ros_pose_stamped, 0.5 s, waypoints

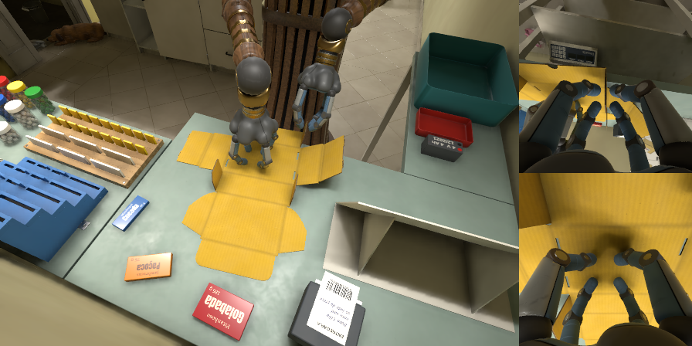R 566 -21 821, 0 0 -100, 66 75 0, 51, tips 0 -35 179, 34 0 179, 0 35 179, -35 1 179. L 425 112 864, 51 -7 -86, -64 64 -42, 29, tips 0 24 179, 25 0 179, 0 -25 179, -25 0 179. Base. Camera 1060 137 1463, -55 -16 -82, -28 96 1
right_pose: {position: {x: 0.5665, y: -0.0213, z: 0.8213}, orientation: {x: 0.353, y: 0.936, z: 0.000, w: 0.001}}
right_gripper: {position: 0.0505}
right_thumb: {thumb_x: 0.0000, thumb_y: -0.0348, thumb_z: 0.1792}
right_index: {index_x: 0.0342, index_y: -0.0004, index_z: 0.1790}
right_middle: {middle_x: 0.0005, middle_y: 0.0353, middle_z: 0.1789}
right_ring: {ring_x: -0.0353, ring_y: 0.0005, ring_z: 0.1791}
left_pose: {position: {x: 0.4247, y: 0.1118, z: 0.8642}, orientation: {x: -0.398, y: 0.878, z: -0.139, w: 0.225}}
left_gripper: {position: 0.0289}
left_thumb: {thumb_x: 0.0000, thumb_y: 0.0239, thumb_z: 0.1788}
left_index: {index_x: 0.0248, index_y: -0.0001, index_z: 0.1789}
left_middle: {middle_x: 0.0002, middle_y: -0.0246, middle_z: 0.1791}
left_ring: {ring_x: -0.0248, ring_y: 0.0002, ring_z: 0.1789}
base: {forward: 0.0000, left: 0.0000, turn_left: 0.000}

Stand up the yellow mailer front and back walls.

right_pose: {position: {x: 0.5652, y: -0.0216, z: 0.8113}, orientation: {x: 0.351, y: 0.936, z: 0.006, w: 0.001}}
right_gripper: {position: 0.0506}
right_thumb: {thumb_x: 0.0000, thumb_y: -0.0345, thumb_z: 0.1791}
right_index: {index_x: 0.0357, index_y: -0.0006, index_z: 0.1794}
right_middle: {middle_x: 0.0008, middle_y: 0.0352, middle_z: 0.1797}
right_ring: {ring_x: -0.0355, ring_y: 0.0011, ring_z: 0.1799}
left_pose: {position: {x: 0.4272, y: 0.1102, z: 0.8607}, orientation: {x: -0.398, y: 0.878, z: -0.139, w: 0.224}}
left_gripper: {position: 0.0105}
left_thumb: {thumb_x: 0.0000, thumb_y: 0.0143, thumb_z: 0.1789}
left_index: {index_x: 0.0151, index_y: -0.0001, index_z: 0.1791}
left_middle: {middle_x: 0.0002, middle_y: -0.0141, middle_z: 0.1792}
left_ring: {ring_x: -0.0150, ring_y: 0.0002, ring_z: 0.1791}
